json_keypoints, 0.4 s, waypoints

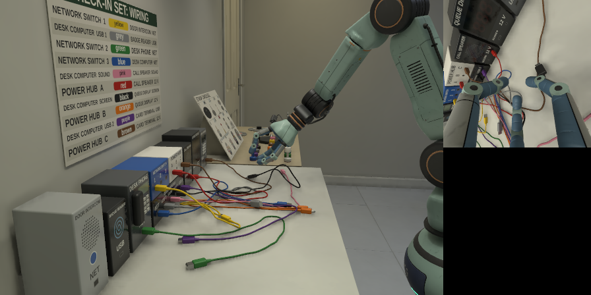R 451 -231 94, 72 8 -69, -68 -7 -73, 35, tips 0 -25 147, 22 13 147, -22 13 147. Base. Camera 354 903 381, 18 -96 -22, -98 -19 -1
{"arm": {"points": [364.3, -240.6, 176.8, 469.6, -228.7, 114.2, 432.3, -232.6, 74.6], "thumb": [0.0, -25.2, 146.8], "index": [22.1, 12.7, 147.0], "middle": [-21.9, 12.6, 146.8]}, "base": [0.0, 0.0, 0.000]}

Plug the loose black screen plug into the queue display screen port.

{"arm": {"points": [339.9, -298.3, 142.6, 451.2, -283.2, 92.5, 418.8, -287.2, 48.9], "thumb": [0.0, -24.8, 146.9], "index": [22.2, 12.7, 147.0], "middle": [-22.0, 12.6, 146.8]}, "base": [-0.2, -0.3, 0.000]}
